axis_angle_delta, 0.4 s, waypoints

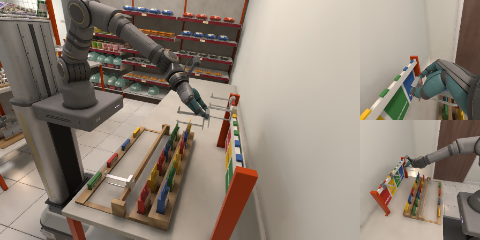R 645 -164 1094, 81 0 -59, 0 -100 0, 14, tips 12 21 104, 12 58 105, 5 37 53. Base. Camera 650 -632 1313, -15 86 -48, 97 23 11

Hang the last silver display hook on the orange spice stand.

position: 7.5 0.2 1.7; rotation: -0.27 -0.61 0.74 0.2; gripper: 0.0; thumb: 0.1 1.6 -0.5; index: 0.3 -1.7 -0.5; middle: 0.0 0.0 0.0
base: 0.0 0.0 0.0
